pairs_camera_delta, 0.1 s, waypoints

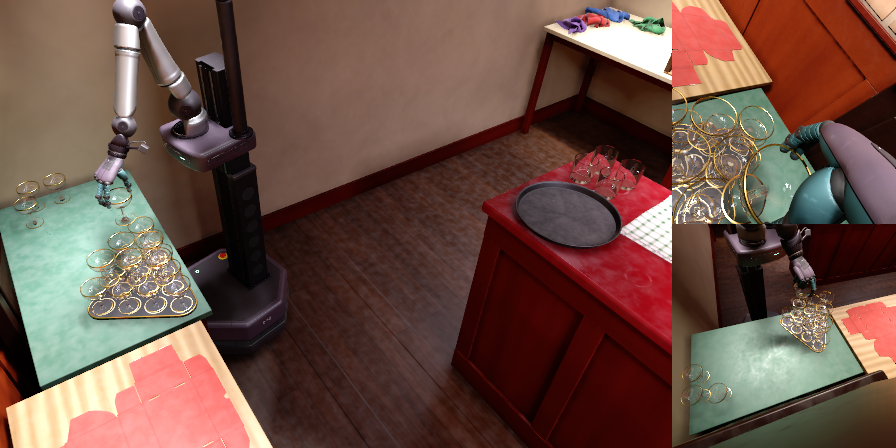R -731 -92 1802, -1 75 66, -49 58 -66, 81, tips 17 -1 124, 24 95 126, 6 95 125, -10 43 56, -22 42 51. Base. Camera 1483, 0 -75 -66

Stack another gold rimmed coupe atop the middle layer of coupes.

position x=+72 y=+66 z=-69 rotation rx=+0.1 ry=-3.0 rz=-2.7 grip=-14 thumb thumb_x=-1 thumb_y=+13 thumb_z=+1 index index_x=+0 index_y=-6 index_z=+1 middle middle_x=+1 middle_y=-4 middle_z=+0 ring ring_x=+0 ring_y=+0 ring_z=+0 little little_x=+0 little_y=+0 little_z=+0 | base forward=+0 left=+0 turn_left=+0.0
